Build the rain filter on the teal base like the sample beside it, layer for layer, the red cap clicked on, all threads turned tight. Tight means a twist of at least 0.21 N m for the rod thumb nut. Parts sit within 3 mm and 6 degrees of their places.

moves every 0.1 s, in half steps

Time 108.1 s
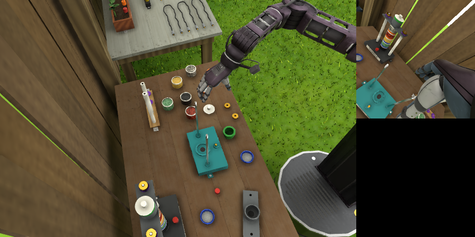C556 R509672388500600500408500461081t513490603i518589604m503590605r489590602l476588586e576641445

R502498498
B501497500
B505489500
B509478500
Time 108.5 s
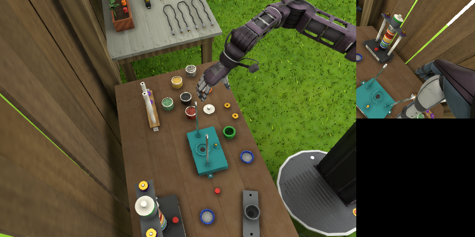C556 R507671390500600500408500461081t513490603i518589604m503590605r489590602l476588586e575641446

B513468500
B517460500
B520454500
B522449500
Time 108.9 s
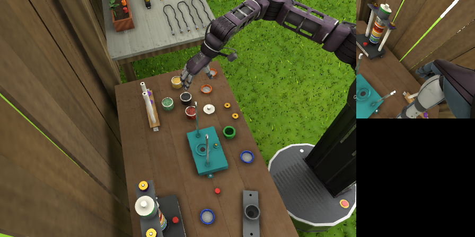C556 R494671403500600500408500461081t513490603i518589604m503590605r489590602l476588586e562641459

B522447500
B522447500
B521451500
B519456500
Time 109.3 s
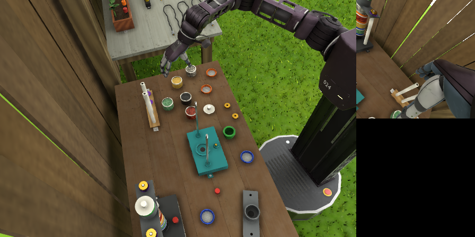C556 R474672422500600500408500461081t513490603i518589604m503590605r489590602l476588586e544641476

B516463500
B512472500
B508482500
B503492500
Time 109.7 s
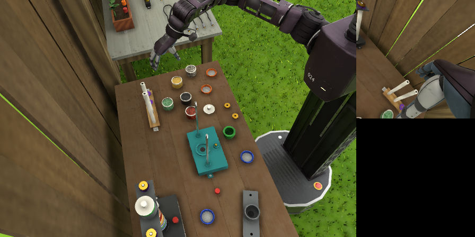C556 R465672430500600500408500461081t513490603i518589604m503590605r489590602l476588586e533641486

hold
hold
hold
hold
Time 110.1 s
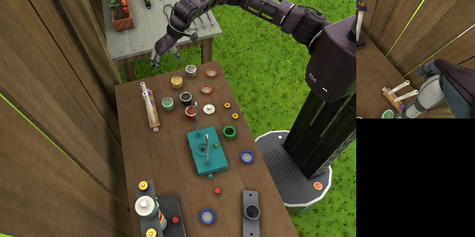C556 R466671429500600500408500461081t513490603i518589604m503590605r489590602l476588586e533641486

R496506504498504496500t500504501i500496501m500495500r500495500l500497502
R496508502496506490500t500512501i500488501m500488500r500488500l500491504
R496516502494512484500t500511501i500487501m500488500r500488500l500491504
R492524504490518478500t500512500i500489500m500488500r500489500l501492503
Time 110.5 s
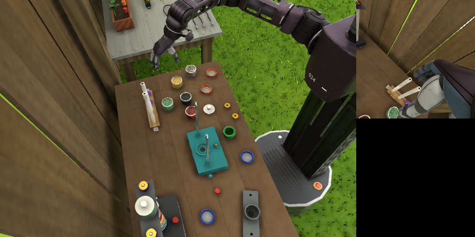C556 R465674430509600496406507467064t513501605i518576606m503578605r490578602l476579590e532641485

R488528508486522478500t500511500i500489500m500488500r500488500l501490502
R488530510484522478500t500512500i500489500m500488500r500488500l500490502
R488532512482524480500t500504500i500499500m500499500r500494500l500494501
R490532512482526484500t501515498i500494499m500497499r500495500l500494500
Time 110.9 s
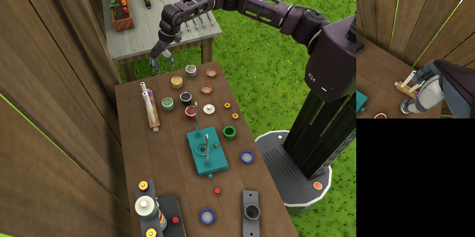C556 R462681432523595480404519481044t513511605i518568606m503569605r490567602l477569592e530644483

R490532512480528486500t500503500i500497500m500496500l500496500
R490532512478528488500t500501500i500498500m500499500
R492534512478528492500t500511498i500492499m500495500
R492534512478528496500t500499500i500499500m500498500
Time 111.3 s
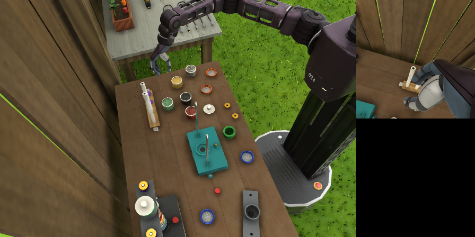C556 R460688434524589461403525498029t513521604i518561605m503564605r490564602l477566592e531648485

R494532512478528500500m500498500
R494532512476528502500
R492534512478528502500
R492534510478528504500
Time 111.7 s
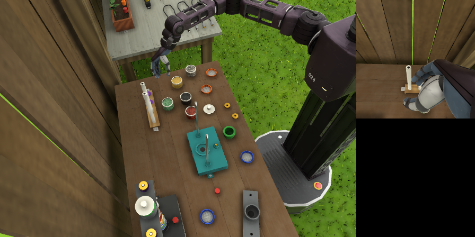C556 R457695437513581443404525514035t513515604i518563605m503563605r490564602l477566592e534653490

R492536510478530508500
R492536510478530510500
R492534510478528512500
R492534508480528514500e514510516
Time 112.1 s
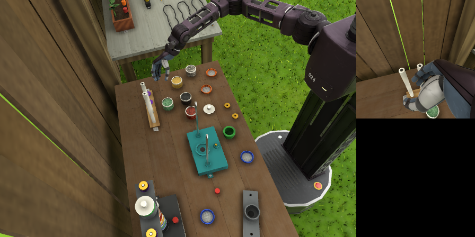C556 R455702438496572431407522528035t513515604i518563605m503563605r490564602l477566592e538657494

R492536510480528514500
R494536508480528516500
R494536508482528516500
R494536506482528518500
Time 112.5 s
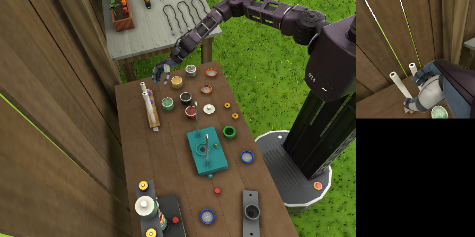C556 R452710440471559424413516546035t513515604i518563605m503563605r490564602l477566592e540661496

R494536506482528518500
R494534506482526520500
R492536508482526522500
R494536506482526522500e518578490
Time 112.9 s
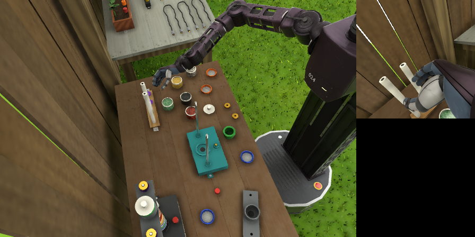C556 R449717442452545425420511558035t513515604i518563605m503563605r490564602l477566592e542673496

R494534506484526522500e528600482
R494536508486526522500e538618472
R496538512486528524500e546626456
R494538514486528524500e549626436
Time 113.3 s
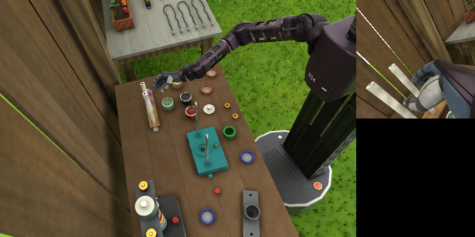C556 R447724443433528431430506571035t513515604i518563605m503563605r490564602l477566592e549695490

R492538512486528524500e551628408
R492538510488528524500e549622376
R492528508492522522500e537594372
R496522502496516514500e523560384
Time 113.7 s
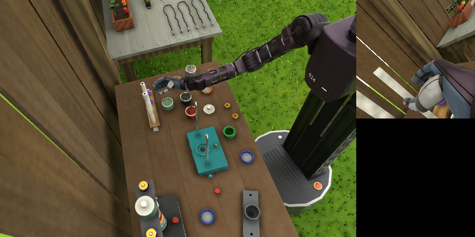C556 R445731447418509444444502583035t513515604i518563605m503563605r490564602l477566592e558719468

R490508504496512510500e507538384
R486500510496510508500e493522360
R496516502496510508500e483504342
R502526496498510508500
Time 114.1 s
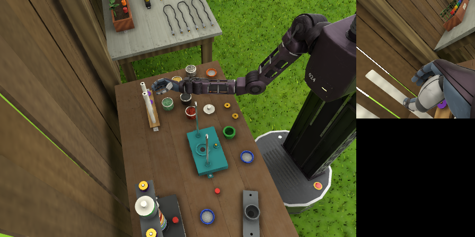C556 R443735448414503450450501586035t513515604i518563605m503563605r490564602l477566592e558724440

R496524486498508506500
R492506492498506506500
hold
R502498502
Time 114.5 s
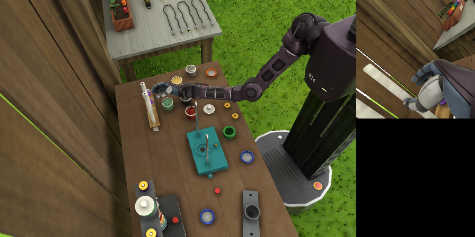C556 R442736447412500452452500588035t513515604i518563605m503563605r490564602l477566592e552719428

hold
hold
R494498496
R484498492500502500500
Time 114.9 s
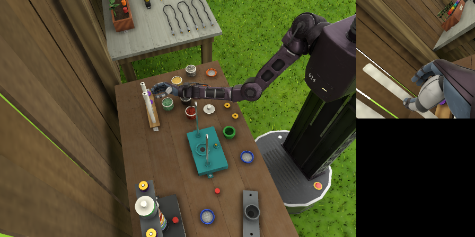C556 R441736446412500452452500588035t513515604i518563605m503563605r490564602l477566592e552719428

R470498484
R462500478
R468498480
R478498484
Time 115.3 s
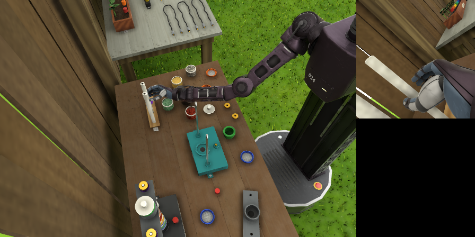C556 R434737443412500453453500588035t513515604i518563605m503563605r490564602l477566592e543712428

R490498492
R496496496
hold
R502498498
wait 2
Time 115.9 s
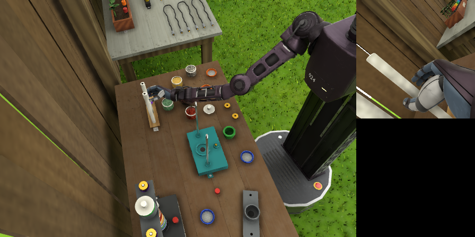C556 R433736442412500453453500588035t513515604i518563605m503563605r490564602l477566592e540710428

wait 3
R504496498
hold
R504498498
hold
hold
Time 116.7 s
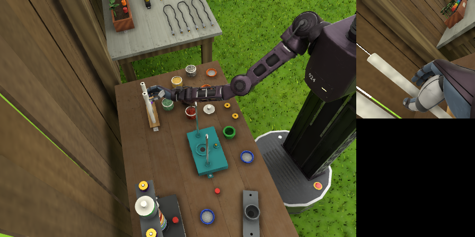C556 R433736442412500453453500588035t513515604i518563605m503563605r490564602l477566592e541710428

Rt500505500i500495500m500495500r500495500l500495500
hold
Ri500494500m500495500r500495500l500495500
Rt500504500i500494500m500495500r500495500l500495500
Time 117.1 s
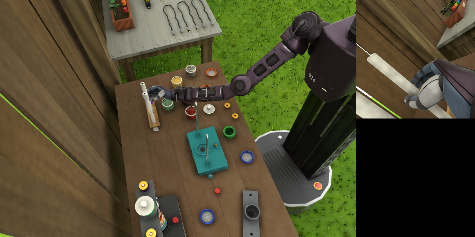C556 R433736442412500453453500588026t513519604i518558605m503559605r490559602l477561592e541710428

Rt500504500i500494500m500495500r500495500l500495500
Ri500494500m500495500r500494500l500495500
Rt500504500i500494500m500495500r500494500l500495500
Rt500504500i500494500m500495500r500494500l500495500
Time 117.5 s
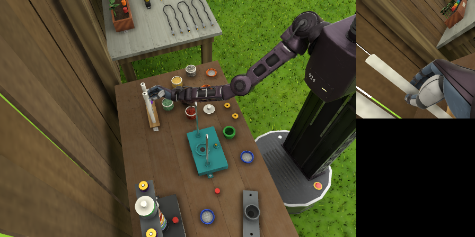C556 R433736442412500453453500588017t513523605i518552606m503553605r490553602l476555592e541710428

Rt500499500i500499500m500495500r500494500l500495500
Rt500502499i500498499m500499499r500499499l500493500
Rt500508498i500496498r500498499
Rt501514497i500493498m500500499r500498499
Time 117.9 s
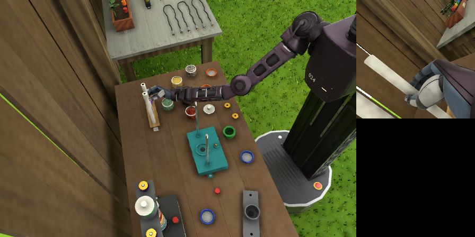C556 R433736442412500453453500588015t513522605i518550605m503551605r489550602l476547592e541710428

Rt501515496i499492498m500498499r500499499
Rm500497499r500498499
R502490498
R502476500i500491497
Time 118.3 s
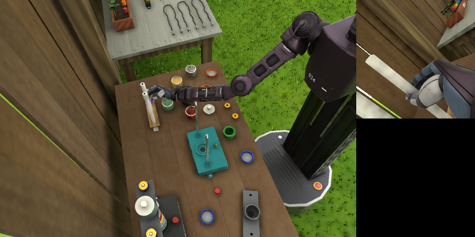C556 R433736442412500453453500588014t513524604i517550606m503551605r489551602l476546592e541710427

R504454500t501512497
R504430502e532528502
R506420504500500502500
R516436498500496504500
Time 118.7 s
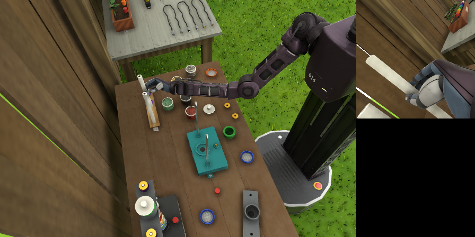C556 R433722443412500453453499588014t513524604i518550606m503551605r489551602l476546592e547716430

R526458486500492502500
R528468482500490500500
R538464478500488500500
R558452467500480502500
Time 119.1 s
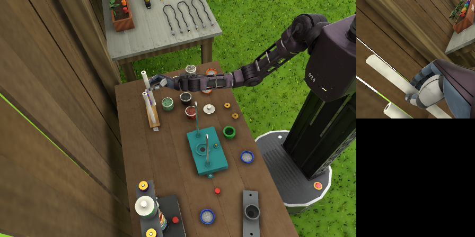C556 R440714439415500447447500585014t513524605i518550606m503551605r489551602l476546592e555721450

R574444457500474502500
R578442451500472502500e533490596
R574442445502472502500
R567442437502474502500
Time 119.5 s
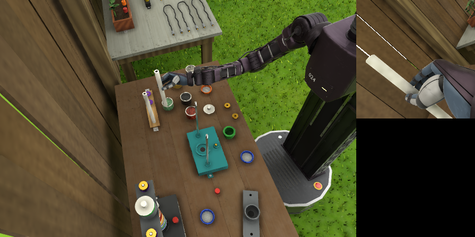C556 R457703428427500431431499573014t513524605i518550606m503551605r489550602l476546592e562720469

R559442431502476502500
R551440426502476502500e486480524
R545440422500476502500e476478514
R543442418500478502500e470480502
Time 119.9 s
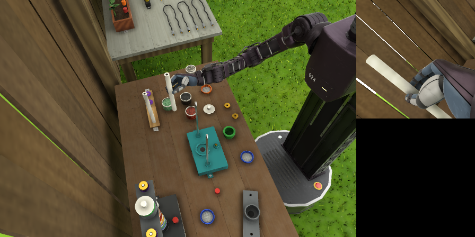C556 R468691411440500420420499560014t513524605i518550606m503551605r489550602l476546592e560717474

R543444420502480504500e468484494
R547444418502478504500e466486488
R549446420500476502500e466484484
R551446422500476502500e466484482
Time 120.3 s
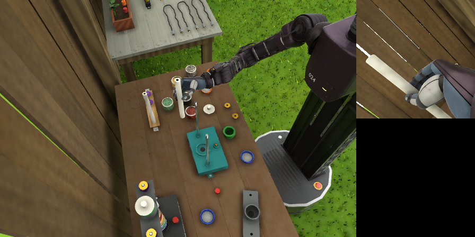C556 R478680394453500412412497547014t513524605i518550606m503551605r489550602l476546592e553714471

R553446426500476502500e464482478
R553444426500476502500e460482472
R551442426500478502500e458480462
R551440424500478502500i499490496
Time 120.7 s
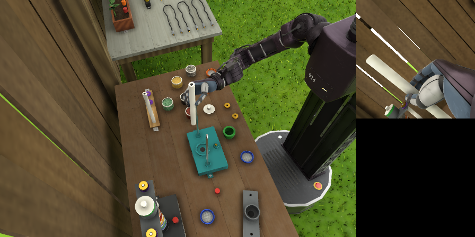C556 R489668378468500405405496532014t513524605i518550606m503551605r489550602l476546592e544710464

R547444428502478500500
R543452434502480500500
R534468448500484502500
R524490464500490502500
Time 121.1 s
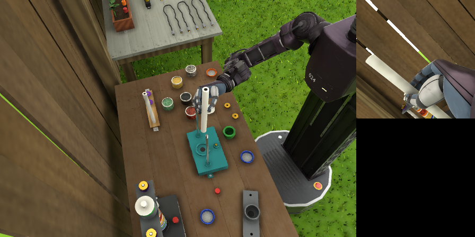C556 R498660365480500402402495519014t513523605i518549606m503550605r489550602l476546592e537706454

R514504482500494500500m500499500r501499500
hold
hold
R502500498
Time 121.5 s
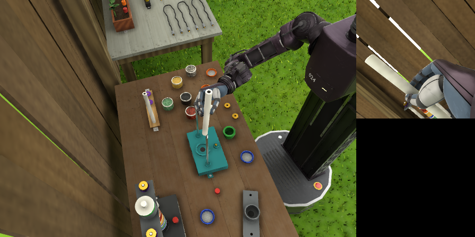C556 R499661364482500402402495518014t513523605i518549606m503551605r490551603l476546592e537707453

Re498496504
hold
hold
Rt502513496i500495498m500498499r500498499
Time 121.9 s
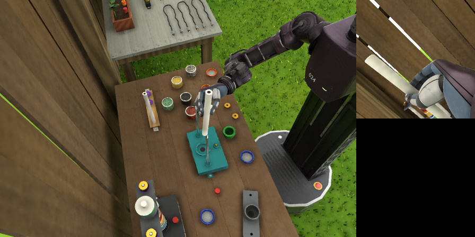C556 R499661364482500402402495518014t513523605i518549606m503551605r490551603l476546592e537706453

hold
hold
Rt500512497i499492498
Rt499511497
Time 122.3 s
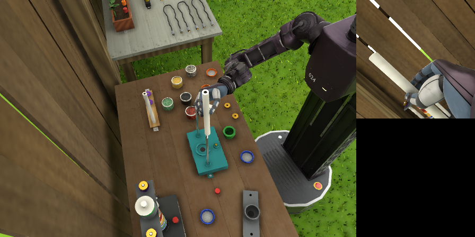C556 R499661364482500402402495518014t514525604i517551606m503551605r490550602l476546592e537706453

Rt498511497i500493498
hold
hold
hold
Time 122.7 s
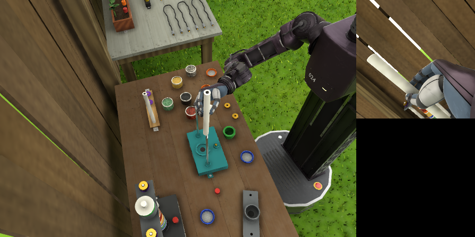C556 R499661364482500402402495518014t512524604i518551606m503551605r490551602l476546592e537706453

R502500500
R500506500498500496500
R500510500
R502510498
